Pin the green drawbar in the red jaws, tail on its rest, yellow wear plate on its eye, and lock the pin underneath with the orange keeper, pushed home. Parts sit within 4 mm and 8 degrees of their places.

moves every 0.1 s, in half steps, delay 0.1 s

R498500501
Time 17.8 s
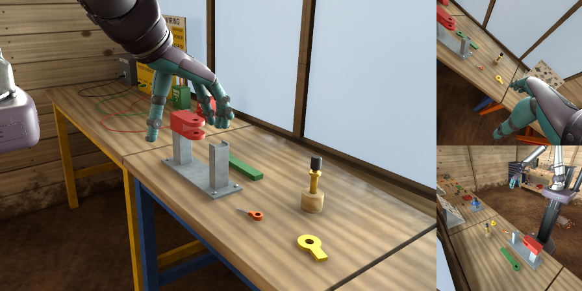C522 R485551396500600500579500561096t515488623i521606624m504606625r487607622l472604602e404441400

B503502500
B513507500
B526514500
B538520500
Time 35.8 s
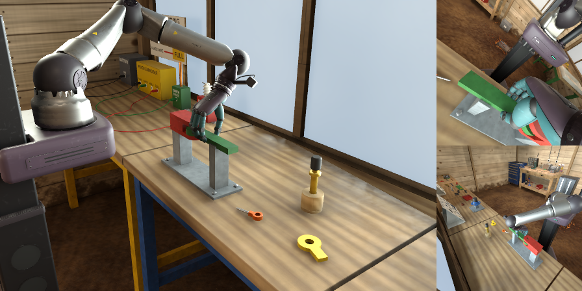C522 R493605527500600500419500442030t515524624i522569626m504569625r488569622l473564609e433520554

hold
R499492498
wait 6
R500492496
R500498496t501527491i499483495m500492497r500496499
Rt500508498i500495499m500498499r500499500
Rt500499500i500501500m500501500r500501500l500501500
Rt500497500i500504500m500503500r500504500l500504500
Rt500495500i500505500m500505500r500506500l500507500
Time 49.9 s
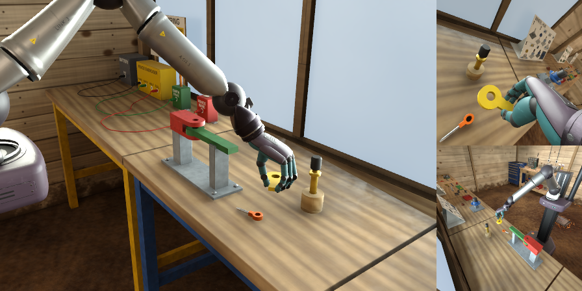C522 R532609464500600501597500475020t515528624i521562626m504562625r487555622l473557609e441499471

R411436605499538498500
R408440604498538501500
R409444606498538501500
R409448606498538501500
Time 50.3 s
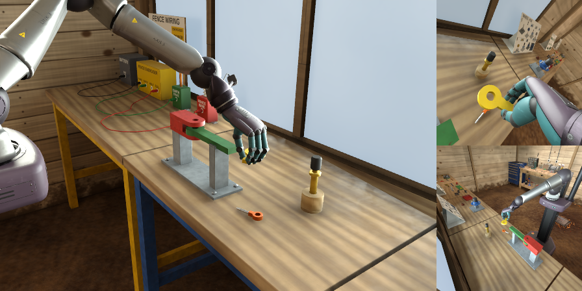C522 R518599481501600501589499454020t515528624i521562626m504562625r487555622l473557609e418502491

R409454606498538501500
R407458607500538500500
R405464608500540500500
R405474608500542500500
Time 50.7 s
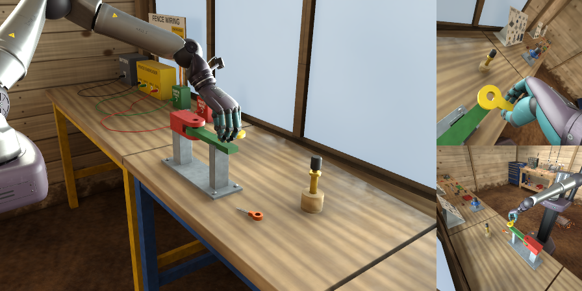C522 R503592498501600500577499436020t515528624i521562626m504562625r487555622l473557609e400506500

R405488608498544501500
R412510599499538503500
R422532589499530503500e474558527
R444548563501518502500
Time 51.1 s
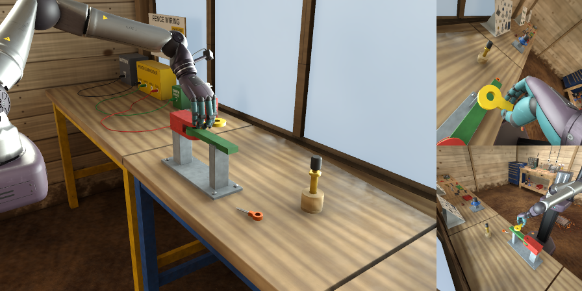C522 R488590516501600500561499421020t515528624i521562626m504562625r487555622l473557609e390513504

R464552537
R483538514500504500500
hold
hold
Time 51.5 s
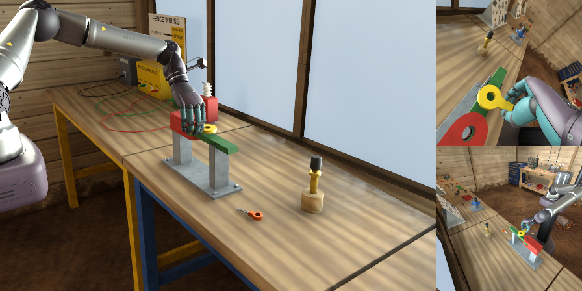C522 R483598522501600500556499417020t515528624i521562626m504562625r487555622l473557609e387520507

hold
R501500497
hold
R501504497
R500510500501500497500
R499512503501498495500
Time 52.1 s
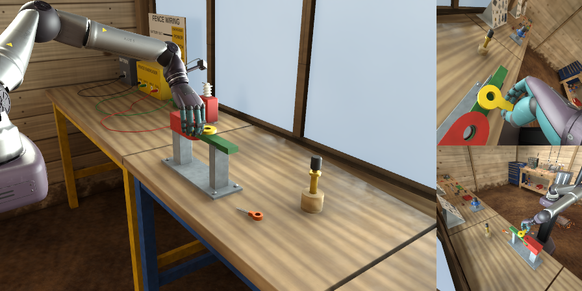C522 R483598523501600499556499417020t515528624i521562626m504562625r487555622l473557609e388521507

R497512506
R493506508
R491504512499500498500
R488500516
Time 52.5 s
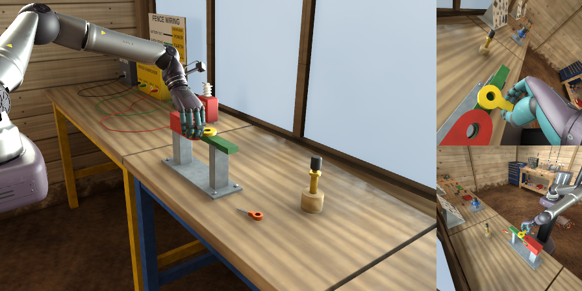C522 R482600524503600500556498417020t515528624i521562626m504562625r487555622l473557609e386522508

R484500521
R480498525
R476498530501500502500
R473498534
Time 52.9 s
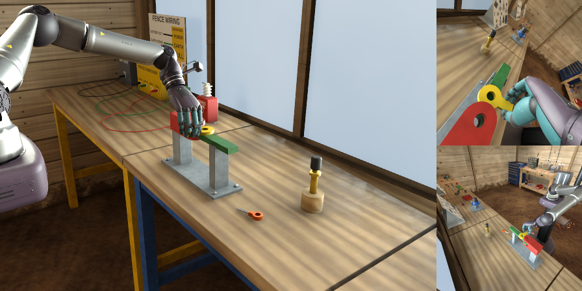C522 R480601527504600499556497417020t515528624i521562626m504563625r487555622l473557609e386524508

R472498539504500502500
R473498537
R475498533t503518495
R481498523
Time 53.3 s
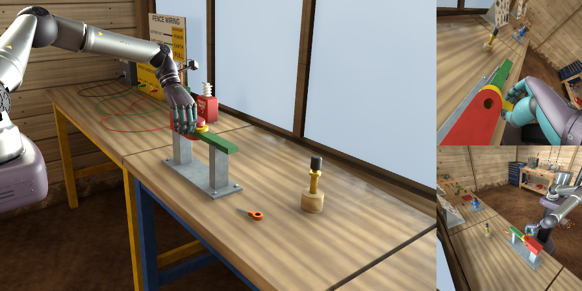C522 R476601534503600500556499417020t515528624i521562626m504563625r487555622l473557609e385524508

R487498517
hold
hold
hold
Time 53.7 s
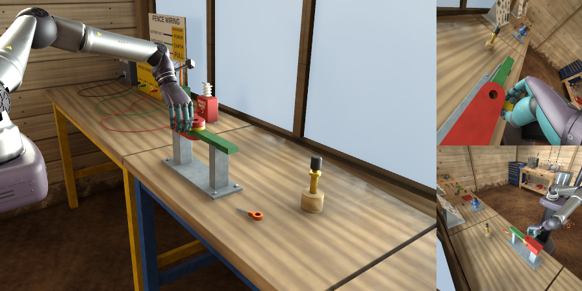C522 R473601537503600501556499417020t516527624i521562626m504562625r487555622l473557609e384525509

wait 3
R500500496
hold
hold
R500498496
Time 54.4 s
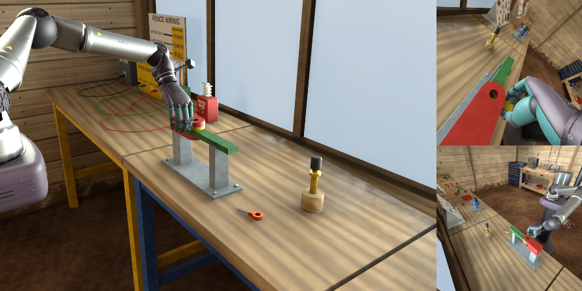C522 R473601537503600501556499417020t516527624i521562626m504562625r487555622l473557609e384525509

hold
hold
Rt501509498i500494498m500497499
Rt500499500i500499500m500499500
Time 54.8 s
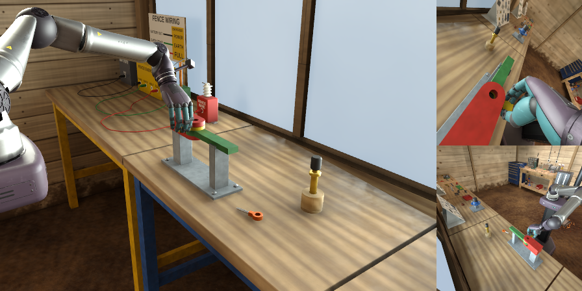C522 R473601537503600501556499417020t516527624i521562626m504562625r487555622l473557609e384525509

Rt500498500i500502500m500502500r500502500l500502500
Rt500496500i500504500m500505500r500505500l500505500
Rt500494500i500511500m500509500r500511500l500511500
Ri500509500r500515500
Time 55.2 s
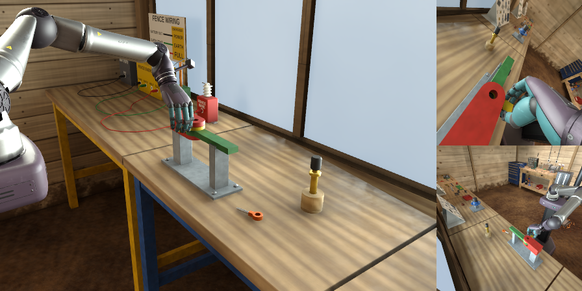C522 R473601537503600501556499417025t516525624i521564626m504564625r487557622l473559609e384525509

Rt499499500i500505500l500510500
Ri500500499l500507500
Rl500505500
Rt500501500
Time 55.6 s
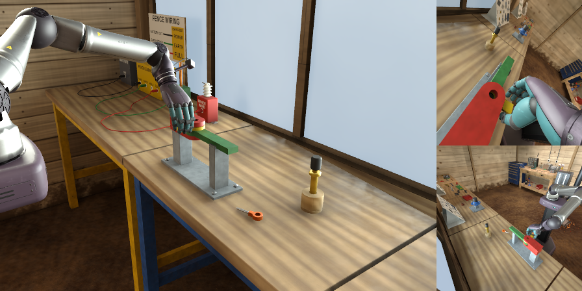C522 R473601537503600501556499417036t515521625i521572626m504572626r487571622l473571609e384525509

hold
hold
R506472490t500490500i500510500m500510500r500510500l500510500
R513448483500496500500
R529436474500484500500t500492500l500508500
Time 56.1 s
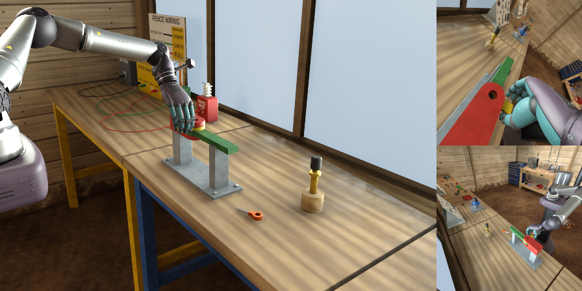C522 R474599537503600501556499417044t515517625i521576625m504577626r487577622l473579609e384525509

R541446467500470500500
R553462464500458500500
R561472462500452500500
R570478457500450500500e518460483
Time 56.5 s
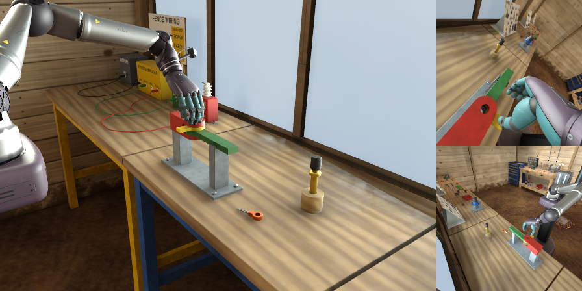C522 R480591532502600501569499428054t515512625i521581625m504582626r487582622l473584609e384517506

R581482453500448500500e531460482
R592486447500448500500
R601488444500448500500
R611492440500450500500
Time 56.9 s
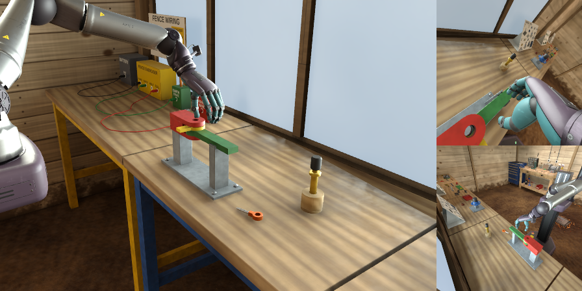C522 R494588525501600501587500450055t515512625i521581625m504582626r487582622l473584609e389510503

R620494435499450498500
R626498434499450498500
R628500430499452498500
R631504431500452500500
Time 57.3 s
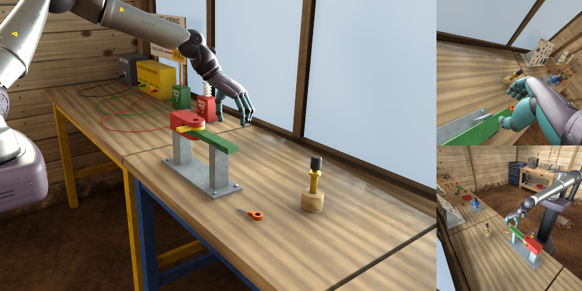C522 R513588515500600501597500477055t515512625i521581625m504582626r487582622l473584609e404503497

R631506431500454500500
R631510431502452499500
R631512431502452499500
R629516432502452499500
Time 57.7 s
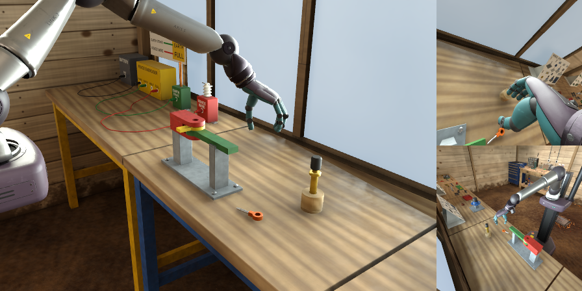C522 R534590505500600500600500503055t515512625i521581625m504582626r487582622l473584609e426499484

R627518436502452499500
R619522438500452500500
R610526443502454499500
R589530451502466499500
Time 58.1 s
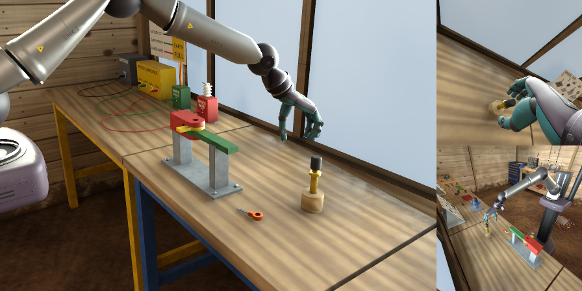C522 R554593495500600499595501530055t515512625i521581625m504582626r487582622l473584609e449503465

R569534463
R540526477
hold
hold
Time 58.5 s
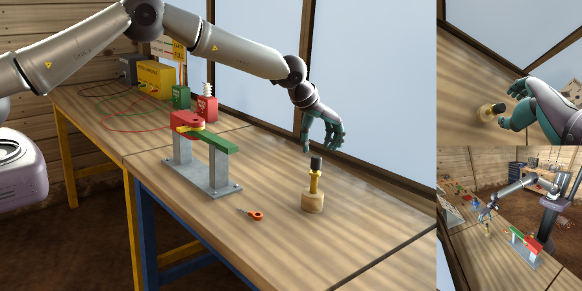C522 R565598489500600500591500541055t515512625i521581625m504582626r487582622l473584609e461514454

hold
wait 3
R497498502
hold
hold
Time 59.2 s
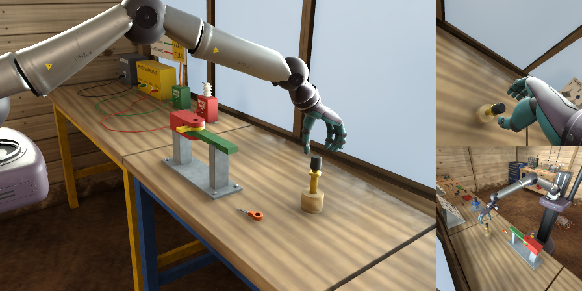C522 R566598489500600500591500541055t515512625i521581625m504582626r487582622l473584609e461515454

hold
hold
R497514499500498500500t500506500i500495500m500495500r500495500l500495500
R497530499
R497542499i500495500m500494500r500495500
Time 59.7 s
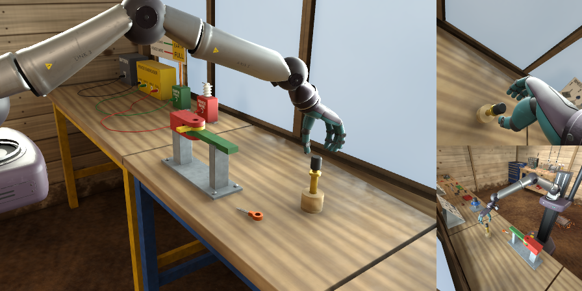C522 R565599490500600500591500541050t515515625i521579625m504579626r487579622l473581609e461515454

R497542499t500505500i500496500m500494500r500495500l500495500
R497536499i500496500m500494500r500494500l500495500
R497530499t500504500i500496500m500494500r500494500l500495500
R497520499t500505500i500496500m500494500r500494500l500495500
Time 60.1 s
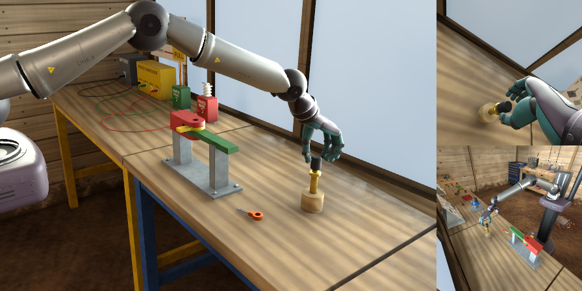C522 R565606490500600500591500542037t515520625i521573625m504572626r487572622l473575609e463518454

R497512499i500496500m500494500r500494500l500495500
Rt500505500i500496501m500494500r500494500l500495500
Rt500505500i500496501m500494500r500494500l500495500
Rt500505500i500495500m500494500r500494500l500495500
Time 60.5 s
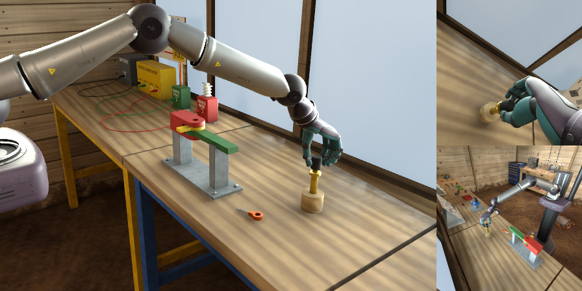C522 R565608490500600500591500542027t515525625i521569626m504565626r487565622l473569609e463520454

Rt500500499i500493499m500499499r500494500l500495500
Rt500500499i500493499r500494500l500495500
Ri500494500r500494500l500495500
Rt500507499i500499500m501497500r500499500l500496500
